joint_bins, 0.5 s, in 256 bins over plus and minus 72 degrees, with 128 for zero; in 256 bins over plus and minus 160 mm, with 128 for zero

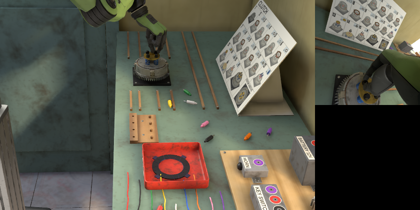R joints 8 37 75 -96 102, 383 -536 106, -2 0 -100, -38 -92 1, 0, tips 11 38 123, 18 56 125, 6 44 64, -10 42 56. Torso joints 918. Base. Camera -1148 -604 814, 85 3 -53, 5 -100 3

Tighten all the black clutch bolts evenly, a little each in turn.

128 128 128 128 128 0 122 116 133 126 138 133 128 128 127 128 129 128 128 128 128 128
